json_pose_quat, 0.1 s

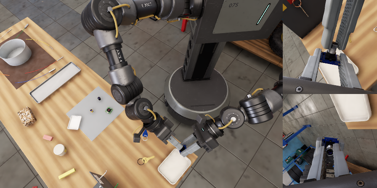R 606 -322 142, 45 63 -64, -64 -27 -72, 13. L 620 -300 121, 38 -78 -50, -81 -2 -59, 31. Camera 759 -419 819, -49 -4 -87, 4 100 -6
{"right": {"position": [0.606, -0.322, 0.142], "rotation": [0.423, -0.796, 0.429, -0.053], "gripper": 0.013}, "left": {"position": [0.620, -0.300, 0.121], "rotation": [0.092, 0.515, -0.696, 0.492], "gripper": 0.031}}

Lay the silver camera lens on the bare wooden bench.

{"right": {"position": [0.606, -0.321, 0.142], "rotation": [0.394, -0.880, 0.215, -0.156], "gripper": 0.009}, "left": {"position": [0.621, -0.300, 0.121], "rotation": [0.092, 0.516, -0.695, 0.493], "gripper": 0.021}}
